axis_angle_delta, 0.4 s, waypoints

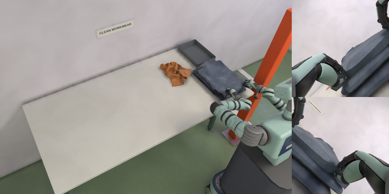R 540 -258 73, 65 8 -76, 76 0 65, 1, tips 14 36 102, 18 49 104, 3 50 104. L 540 -79 74, 65 -8 -75, -76 -1 -65, 1, tips 13 -35 103, 17 -49 105, 3 -48 104. Base. Camera -317 1187 1554, 57 -34 -75, -49 -87 3

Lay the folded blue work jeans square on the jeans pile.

right position: 0.2 0.0 -0.3; rotation: -0.07 -1.00 0.00 3.0; gripper: 0.0; thumb: 0.0 1.0 -0.4; index: -0.1 -1.0 -0.4; middle: 0.0 -0.5 -0.2
left position: 0.1 0.0 -0.4; rotation: -0.04 -1.00 -0.07 2.6; gripper: 0.0; thumb: 0.1 -1.2 -0.5; index: -0.1 1.2 -0.4; middle: 0.0 0.4 -0.1
base: 0.0 0.0 0.0
